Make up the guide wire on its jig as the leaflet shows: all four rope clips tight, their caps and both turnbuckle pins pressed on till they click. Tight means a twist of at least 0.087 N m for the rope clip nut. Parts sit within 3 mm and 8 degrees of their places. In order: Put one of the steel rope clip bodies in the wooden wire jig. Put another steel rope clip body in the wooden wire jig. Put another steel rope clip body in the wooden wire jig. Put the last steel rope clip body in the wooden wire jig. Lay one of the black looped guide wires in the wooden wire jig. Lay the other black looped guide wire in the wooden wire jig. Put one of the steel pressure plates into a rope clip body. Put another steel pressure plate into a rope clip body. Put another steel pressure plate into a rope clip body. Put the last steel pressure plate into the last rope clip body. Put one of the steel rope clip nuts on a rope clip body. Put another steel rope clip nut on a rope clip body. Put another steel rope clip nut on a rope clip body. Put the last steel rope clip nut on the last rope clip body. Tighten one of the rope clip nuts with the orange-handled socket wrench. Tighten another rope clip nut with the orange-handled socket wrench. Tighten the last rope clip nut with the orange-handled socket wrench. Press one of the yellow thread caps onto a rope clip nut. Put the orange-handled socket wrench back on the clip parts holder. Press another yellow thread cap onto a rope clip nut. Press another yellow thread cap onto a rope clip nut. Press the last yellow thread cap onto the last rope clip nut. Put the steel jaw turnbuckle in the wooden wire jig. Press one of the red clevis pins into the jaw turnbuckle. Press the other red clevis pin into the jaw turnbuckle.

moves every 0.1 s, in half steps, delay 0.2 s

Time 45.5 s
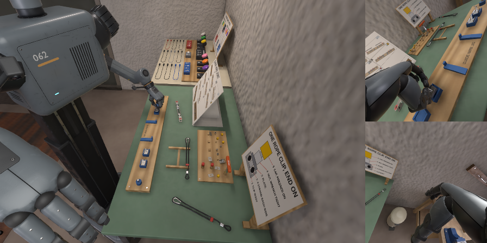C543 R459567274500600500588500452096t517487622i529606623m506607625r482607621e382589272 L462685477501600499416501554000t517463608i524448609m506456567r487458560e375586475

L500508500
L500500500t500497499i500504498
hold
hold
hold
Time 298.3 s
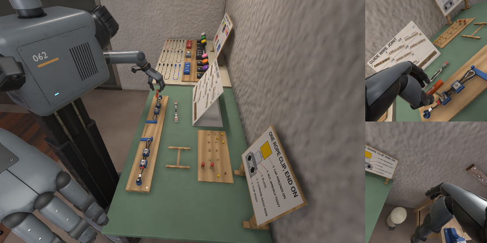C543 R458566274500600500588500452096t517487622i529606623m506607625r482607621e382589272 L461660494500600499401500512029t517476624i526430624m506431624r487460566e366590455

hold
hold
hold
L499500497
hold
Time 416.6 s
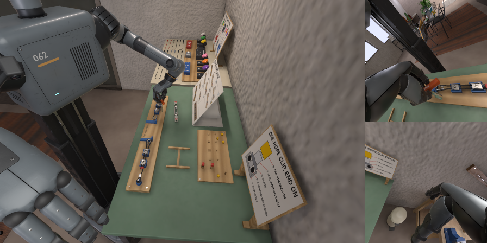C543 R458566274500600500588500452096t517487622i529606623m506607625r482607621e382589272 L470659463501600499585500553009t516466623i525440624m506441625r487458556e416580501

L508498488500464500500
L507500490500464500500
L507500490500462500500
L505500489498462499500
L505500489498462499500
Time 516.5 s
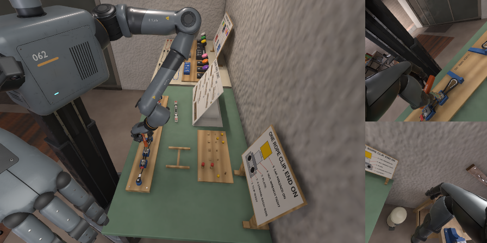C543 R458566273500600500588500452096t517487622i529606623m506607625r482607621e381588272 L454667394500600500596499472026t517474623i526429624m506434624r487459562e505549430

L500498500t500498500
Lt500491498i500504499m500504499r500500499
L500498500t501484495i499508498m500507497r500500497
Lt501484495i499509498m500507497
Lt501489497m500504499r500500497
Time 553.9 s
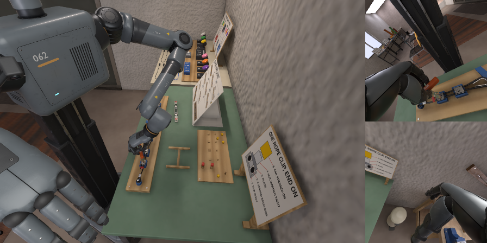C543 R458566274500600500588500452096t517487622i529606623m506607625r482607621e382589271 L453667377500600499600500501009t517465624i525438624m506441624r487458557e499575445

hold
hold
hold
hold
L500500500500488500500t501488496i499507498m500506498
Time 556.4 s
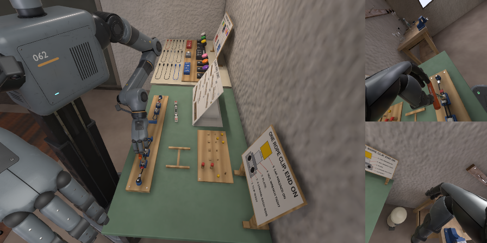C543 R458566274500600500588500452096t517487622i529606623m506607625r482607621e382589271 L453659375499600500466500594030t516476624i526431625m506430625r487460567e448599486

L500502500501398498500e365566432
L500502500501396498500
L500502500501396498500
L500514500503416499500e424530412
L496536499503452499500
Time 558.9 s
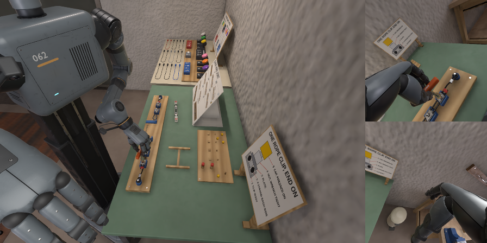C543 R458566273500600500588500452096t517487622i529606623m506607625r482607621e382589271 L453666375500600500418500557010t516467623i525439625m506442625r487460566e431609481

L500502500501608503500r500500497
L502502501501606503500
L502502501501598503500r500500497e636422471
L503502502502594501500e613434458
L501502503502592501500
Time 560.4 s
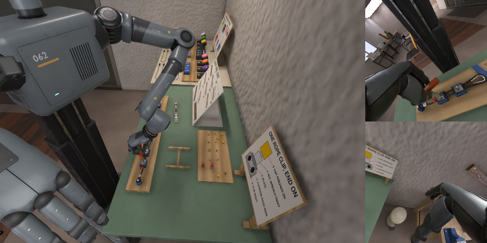C543 R458566274500600500588500452096t517487622i529606623m506607625r482607621e382589271 L453667377500600499600500499009t516466624i525440625m506442625r487458557e501571444

hold
hold
hold
L499500497501488498500t502485495i499509497m500507497r500499499
L498500499501476498500t501495499i500503499m500502499r500500499
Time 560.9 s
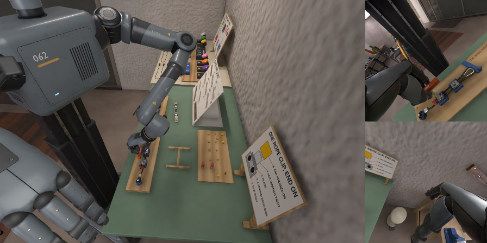C543 R458566274500600500588500452096t517487622i529606623m506607625r482607621e382589271 L453667377500600499598500482009t516466624i525440625m506442625r487458557e501572439

L500500500500478500500t500501500i500499500m500499500r500501500
L499500502497486501500t500501500m500499500r500501501
L499500502500490500500t500501500i500498500m500498500
L500494500500490500500t500502500i500497500m500498500
L501472498500486500500t501505500i501495500m500493500r500500501
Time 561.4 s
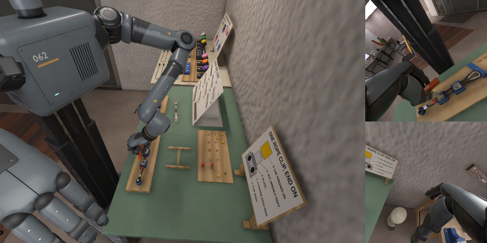C543 R458566274500600500588500452096t517487622i529606623m506607625r482607621e382589271 L453666377500600500600500498013t516468624i525438625m506440625r487458557e501571443

L500454500500476500500t501508500i501493500m500491500r500501505
L499464502500448500500r500501505
L500488500498418499500r500501506
L499500502498406499500t500501500r500500505
L497500501497408501500
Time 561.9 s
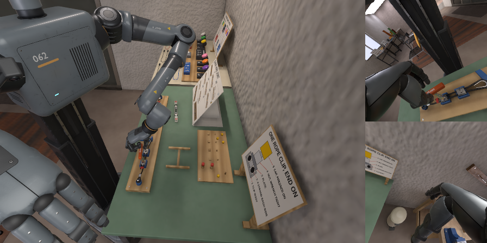C543 R458567273500600500588500452096t517487622i529606623m506607625r482607621e382589271 L453659376501600500596499529029t517476624i526431625m506431625r487459562e499567456

L496500499497410501500r500500502
L497502498497408501500
L498502499497410501500
L499502502498410499500
L499502502499408497500
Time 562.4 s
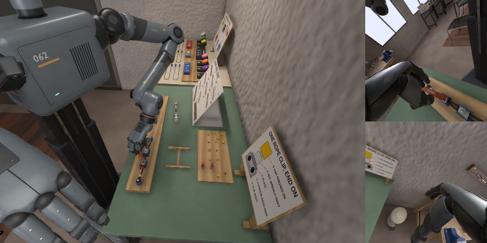C543 R459567273500600500588500452096t517487622i529606623m506607625r482607621e382589271 L453659375500600500540500591030t517476624i526430625m506430625r487460566e481579479

L500502500499404497500
L501502498499402497500
L501504498499400497500
L500502500499400497500
L502502501501400498500e369572450
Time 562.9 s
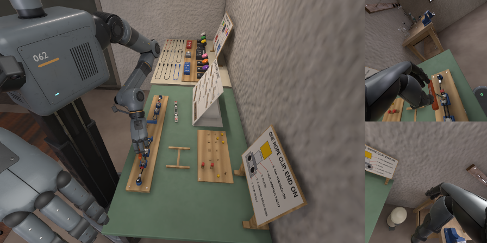C543 R458566274500600500588500452096t517487622i529606623m506607625r482607621e382589271 L453659375499600500457500590030t517476624i526430625m506430625r487460566e447601486

L502502501501400498500
L500502500501400498500e390554416
L497514501501420498500
L497536501503454499500
L499540502503480499500
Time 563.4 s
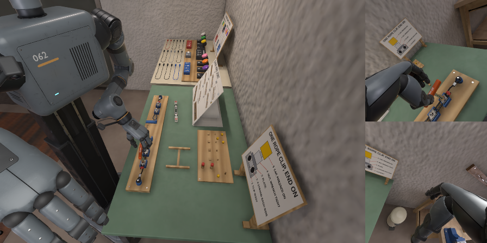C543 R458566273500600500588500452096t517487622i529606623m506607625r482607621e382588271 L454659375500600499402500521030t517476624i526430625m506430625r487460566e417616469

L499522502
hold
hold
L500500500
Lt500494500i499506500m500506500
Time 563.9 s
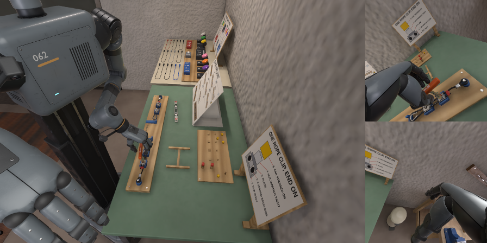C543 R459566274500600500588500452096t517487622i529606623m506607625r482607621e382589271 L454666375500600500400500507030t517476624i526430625m506430625r487460566e415617466

L500500500500502500500
L500500500500504500500t500494500i499507500m500506500
L500500500500508500500t500495500i499507500m500506500
L500500500500514500500t500495500i499507500m500506500
L500500500500520500500t500495499i499507499m500506499
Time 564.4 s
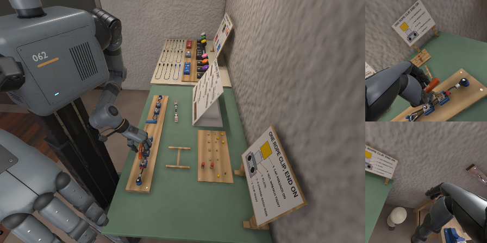C543 R458566273500600500588500452096t517487622i529606623m506607625r482607621e382589271 L454666375500600500400500508019t517471624i525436625m506436625r487460566e415617467

L500500500500528500500t500500499i500502499m500506499
L500500500500534500500i500501499m500506500
L500502500500538500500t501490498i499506498m500502499e546482536
L500504500500540500500t502482495i499510497m500503497r500500497
L500504500499554502500t502476492i499513496m500506496
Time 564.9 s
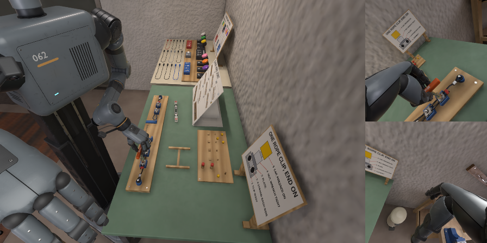C543 R458566273500600500588500452096t517487622i529606623m506607625r482607621e381589271 L454666375500600500406500533012t517471624i525440625m506445625r487460566e423614474

L497504501499580502500t502478493m500508496r500500497e597452553
L497502501500600500500r500500497
L501502503502606501500t503480493r500500497
L501502503501604503500r500500497e646416509
L499502502501602503500
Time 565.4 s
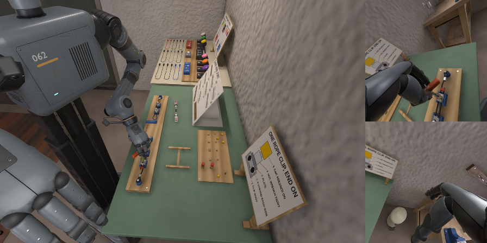C543 R458566273500600500588500452096t517487622i529606623m506607625r482607621e382589271 L453666375501600500441501580009t516467623i525441625m506443624r487460563e443604484

L502502501501598503500r500499497
L503502502502592501500e612428453
L503502502502586501500e592440442
L499502502501586503500r500499498
L501502503501586503500
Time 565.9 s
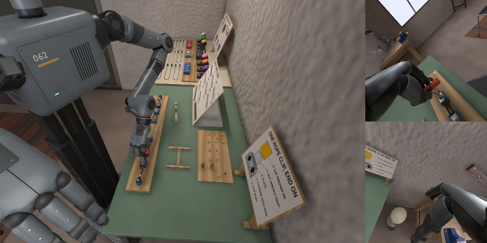C543 R458567273500600500588500452096t517487622i529606623m506607625r482607621e382589271 L453666376501600500536500593009t516467623i525441625m506443624r487459558e482581475

L503502502502582501500e577438397
L503500499503578499500
L500500500503578499500
L499500502503578502500
L500500500502586501500
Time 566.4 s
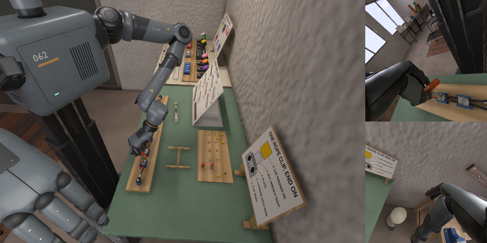C543 R458567273500600500588500452096t517487622i529606623m506607625r482607621e381589271 L453666376501600499590500544009t516467623i525441625m506443625r486458556e500567451

L500500500503586499500
L501500498503556499500
hold
hold
L499500502
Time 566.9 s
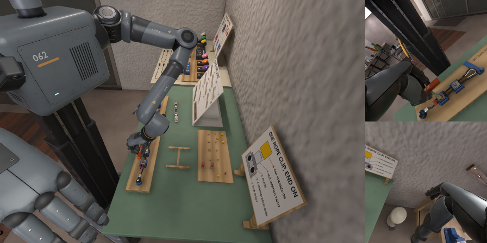C543 R458567273500600500588500452096t517487622i529606623m506607625r482607621e382589271 L453666376500600500598500483009t516467623i525441625m506443625r486458556e502568437

hold
hold
hold
L498500499500488500500t502490497i499507498m500505498
L500500500500476500500t499500500i500501500m500501500
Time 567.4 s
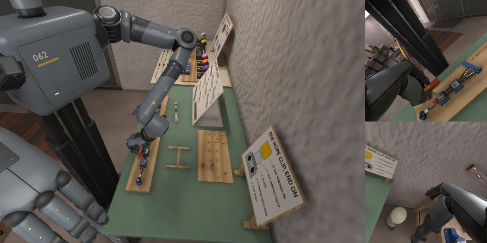C543 R458566274500600500588500452096t517487622i529606623m506607625r482607621e382589271 L453666377500600500598500482009t516467623i525441625m506443625r486458556e502568436

L501500503500478500500t500501500i500499500m500499500
L501500503500488500500t500501500i500498500m500498500
L500500500500494500500t501501500i500497500m500497500
L499500497500494500500t501502500i500497500m500497500
L498500499500494500500t501507500i501491500m500491500r500501504
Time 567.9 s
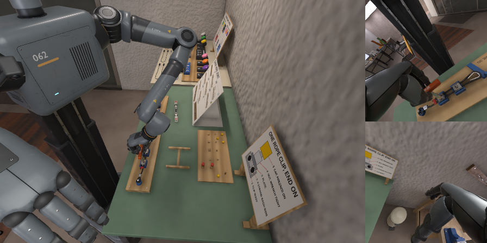C543 R458566274500600500588500452096t517487622i529606623m506607625r482607621e382589271 L453666377500600500600500497013t515470624i525439626m506441625r486458556e502568440

L499494502500492500500m500491500r500501505
L501474503498488499500i501494500r500500506
L500456500498478499500i500498499r500501506e503466528
L500468500500448500500r500501505e495470550
L500490500500418500500
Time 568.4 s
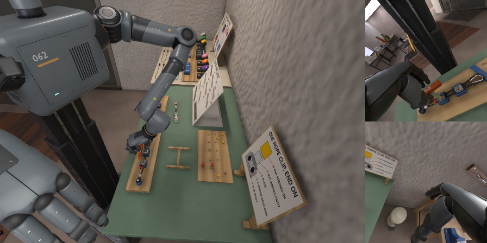C543 R458567273500600500588500452096t517487622i529606623m506607625r482607621e382589271 L453664376500600500600500504029t517476624i526431626m506431625r487459561e502566443

L500500500499408502500r500500502
L497500501497410501500
L497500501497412501500
L496500499497414501500
L497502501498414499500
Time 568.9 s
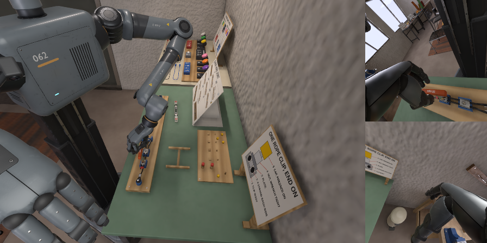C543 R458566273500600500588500452096t517487622i529606623m506607625r482607621e382589271 L453659376500600500569499572030t517477624i526430625m506430625r487460567e493568467

L497502501498410499500
L500502500499408497500
L503504499499404497500
L503504499499400497500
L502502501499398497500
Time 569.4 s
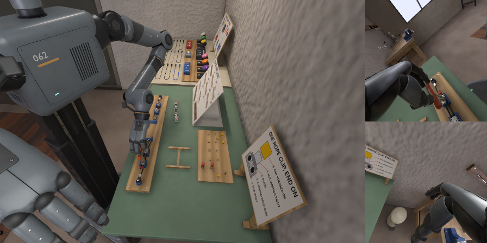C543 R458566274500600500588500452096t517487622i529606623m506607625r482607621e382589271 L452659375499600500494499600030t517477624i526430625m506430625r487460567e465590485

L502502501499398497500
L500502500499398497500e372580454
L500502500501400498500
L502502501502400497500
L502508501503410499500e406548417
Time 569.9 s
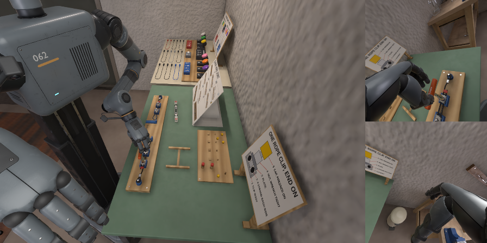C543 R458566274500600500588500452096t517487622i529606623m506607625r482607621e382589271 L453659375499600499422500562030t517477624i526430625m506430625r487460567e437608481

L499530502503440499500e447528442
L501542503503472499500
L501530503
L502510501500498500500
hold
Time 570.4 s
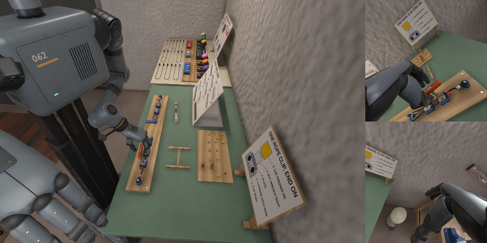C543 R458567273500600500588500452096t517487622i529606623m506607625r482607621e382589271 L454664375500600500400500503030t517477624i526430625m506430625r487460567e418618466

hold
Lt500495500i500503500m500505500
L498500499500502500500t500494500i500504500m500506500
L499500502500506500500t500494500i500505500m500506500
L499500502500510500500t500495500i500505500m500506500
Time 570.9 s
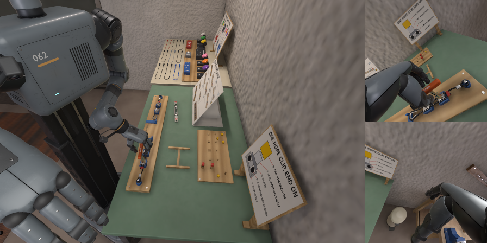C543 R458566273500600500588500452096t517487622i529606623m506607625r482607621e382589271 L454666375500600500400500502026t517474624i525432625m506433625r487460567e418618466

L500500500500518500500t500495500i500505500m500506500
L500500500500524500500t500495500i500505500m500506500
L500500500500532500500t500495500i500505500m500506499
L500500500500536500500t500498499i500501500m500502499
L500502500500538500500t501491497i500503499m500504498r500500499e545480533
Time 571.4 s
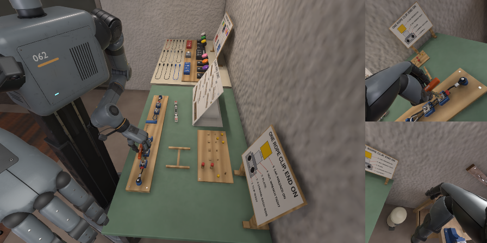C543 R458566273500600500588500452096t517487622i529606623m506607625r482607621e382589271 L454666375500600500402500518012t517468624i525438625m506441625r487460567e423616471

L500504500500544500500t502483494i499507497m500507496r500500497
L500504500499570502500t502479492i499510496m500509495
L500502500499598502500t502481493r500500497e614434556
L499502502500608500500t502481493m500509496r500500497
L499502502502612501500r500500497
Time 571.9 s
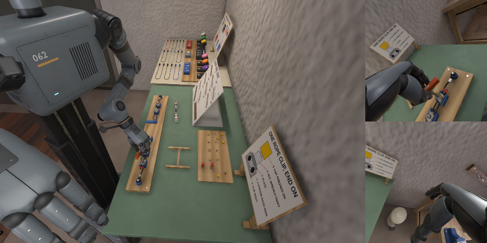C543 R458566273500600500588500452096t517487622i529606623m506607625r482607621e382589271 L453666375500600500418500557009t517466623i525439624m506442624r487459564e435610479

L500502500501610503500r500500497e647408493
L500502500501606503500
L503500502501598503500r500499497e617420456
L503500502501590503500e595434446
L499500502501586503500e590436431
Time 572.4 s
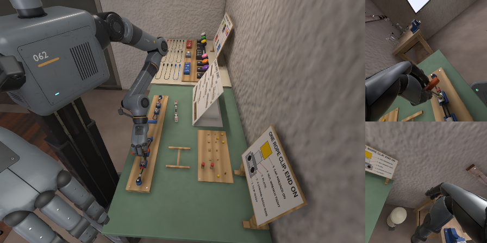C543 R458566274500600500588500452096t517487622i529606623m506607625r482607621e382589271 L453666375501600500514500599009t517466623i525439624m506442624r487459560e477584479

L499500502502582501500r500499498e587438414
L500500500502578501500
L500500500502576501500
L500500500502576501500e543470411
L500500500503576499500
